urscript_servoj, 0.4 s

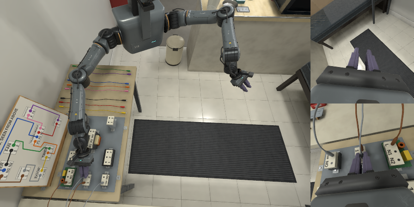R joints 89 49 -98 41 -35 -10 -74, 763 -637 56, 70 -33 -63, -43 -90 0, 10. L joints 119 44 -123 83 -70 -29 -41, 677 467 149, 57 53 -63, 39 -85 -37, 23. Torso joints 288. Base. Camera 930 -270 986, -41 16 -90, 39 92 -1
servoj([1.5617, 0.8577, -1.7156, 0.7161, -0.6118, -0.1668, -1.2858]) # right
rq_move(227) # right
servoj([2.0746, 0.7742, -2.1405, 1.4561, -1.2276, -0.5013, -0.7146]) # left
rq_move(192) # left
set_torso([0.288])
set_base([0.000, 0.000, 0.0000])

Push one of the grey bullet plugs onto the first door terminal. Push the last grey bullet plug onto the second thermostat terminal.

servoj([1.5589, 0.8608, -1.7150, 0.7224, -0.6099, -0.1696, -1.2839]) # right
rq_move(192) # right
set_base([0.000, 0.000, 0.0004])
